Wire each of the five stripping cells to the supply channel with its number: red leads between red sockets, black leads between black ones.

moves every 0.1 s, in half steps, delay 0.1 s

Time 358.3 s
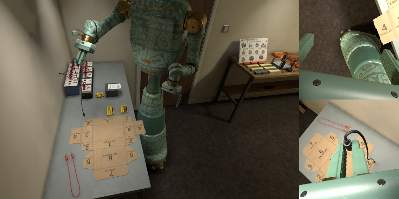C539 R407625479466574442414500551011e406620567 L541680466491598483412501548110e586649529

B472478480
B476481482
B481485486
B485489490
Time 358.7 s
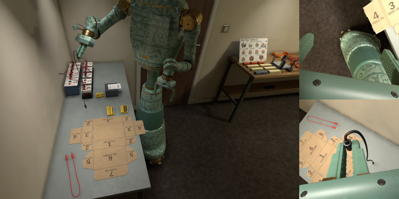C539 R400624500463574444417500556011e405620589 L533680479490598483415501553110e582649541

B491493493
B496497497
hold
hold
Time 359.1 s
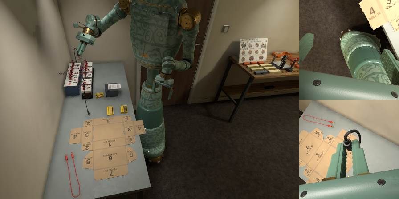C539 R399624506462574444418500557011e405620597 L532680483490598483416501554110e581649545

hold
hold
hold
hold
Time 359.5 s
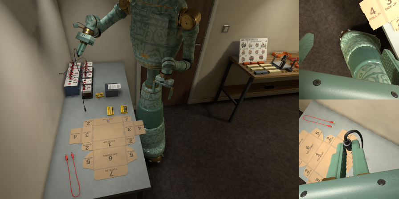C539 R399625505462574445418500557011e405620596 L532680482490598484416500554110e581649545

hold
hold
hold
hold
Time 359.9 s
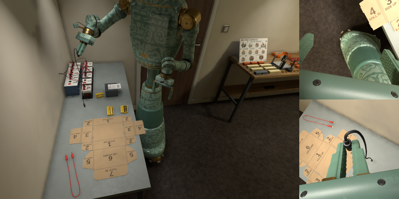C539 R399625505462574445418500557011e405620596 L532680482490598484416500554110e581649545

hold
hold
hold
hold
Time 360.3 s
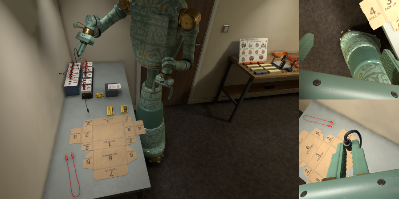C539 R399625505462574445418500557011e405620596 L532680482490598484416500554110e581649545

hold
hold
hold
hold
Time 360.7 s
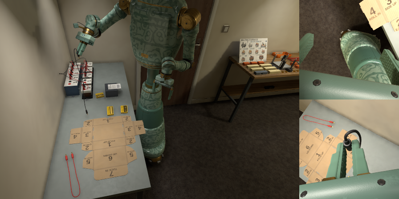C539 R399625505462574445418500557011e405620596 L532680482490598484416500554110e581649545

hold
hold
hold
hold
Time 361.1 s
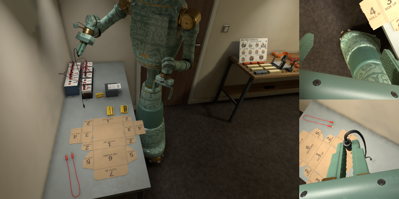C539 R399625505462574445418500557011e405620596 L532680482490598484416500554110e581649545

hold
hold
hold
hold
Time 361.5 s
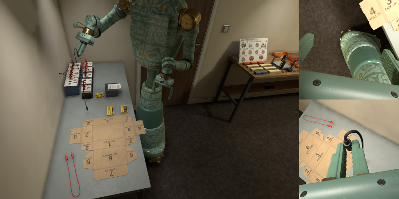C539 R399625505462574445418500557011e405620596 L532680482490598484416500554110e581649545

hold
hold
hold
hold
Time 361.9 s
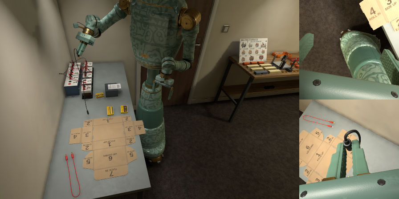C539 R399625505462574445418500557011e405620596 L532680482490598484416500554110e581649545

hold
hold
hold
R492524522500506500500
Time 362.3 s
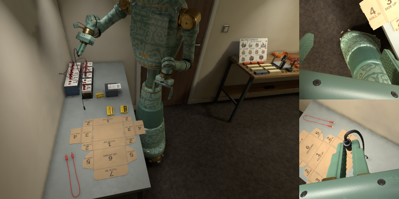C539 R399625505462574445418500557011e405620596 L532680482490598484416500554110e581649545

R482552548500512500500
R474578573501518502500
R470592586500522503500
R467600593500524503500
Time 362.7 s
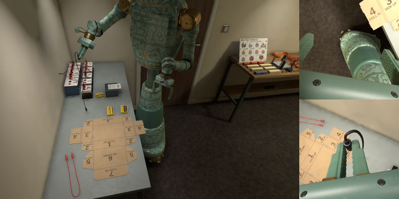C539 R395637516456574449424499564011e406622608 L532680482490598484416500554110e581649545

R467602593503524503500
R466602592503524503500
R468600590501522502500
R467600593501522502500
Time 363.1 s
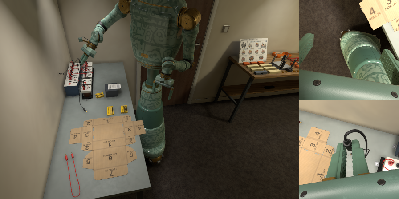C539 R388658535447573457435498576011e411621629 L532680482490598484416500554110e581649545

R467602593500522503500
R468600590498522501500e525492547
R469598592498522501500e524494540
R469596595498520501500
